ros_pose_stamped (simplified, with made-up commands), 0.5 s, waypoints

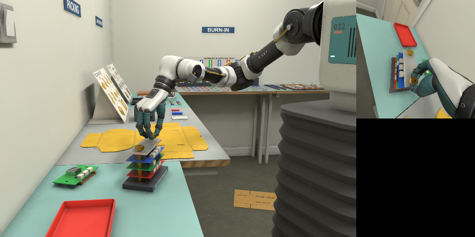R 428 -365 931, -1 -1 -100, 94 35 -1, 18, tips 14 31 124, 24 63 126, 6 65 125, -10 42 56, -22 42 51. Base. Camera 757 499 1190, -42 -88 -22, -90 43 0
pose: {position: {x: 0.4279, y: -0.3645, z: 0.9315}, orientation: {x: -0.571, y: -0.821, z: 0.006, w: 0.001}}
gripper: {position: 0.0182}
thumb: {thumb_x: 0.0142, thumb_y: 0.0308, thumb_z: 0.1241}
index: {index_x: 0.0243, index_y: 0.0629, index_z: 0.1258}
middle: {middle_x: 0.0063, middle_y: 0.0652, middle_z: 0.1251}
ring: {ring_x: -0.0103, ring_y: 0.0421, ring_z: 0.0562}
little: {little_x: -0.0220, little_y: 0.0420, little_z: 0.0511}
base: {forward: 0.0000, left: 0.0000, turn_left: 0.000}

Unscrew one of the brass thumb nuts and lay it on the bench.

pose: {position: {x: 0.4293, y: -0.3664, z: 0.9334}, orientation: {x: -0.165, y: -0.986, z: -0.001, w: 0.003}}
gripper: {position: 0.0035}
thumb: {thumb_x: 0.0161, thumb_y: 0.0436, thumb_z: 0.1201}
index: {index_x: 0.0229, index_y: 0.0550, index_z: 0.1236}
middle: {middle_x: 0.0056, middle_y: 0.0576, middle_z: 0.1229}
ring: {ring_x: -0.0106, ring_y: 0.0421, ring_z: 0.0564}
little: {little_x: -0.0216, little_y: 0.0420, little_z: 0.0510}
base: {forward: 0.0000, left: 0.0001, turn_left: 0.000}
